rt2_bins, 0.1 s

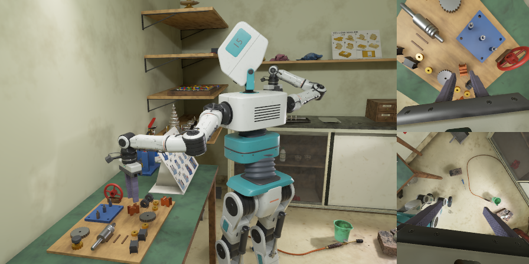R 300 -400 339, 0 0 -100, 0 -100 0, 128. L 73 647 91, 0 -1 -100, 99 14 0, 42. Base. Camera -1046 962 659, 84 -49 -24, -51 -86 -2

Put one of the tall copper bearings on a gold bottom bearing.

0 128 128 128 128 128 128 0 128 128 127 128 128 128 170 128 128 128
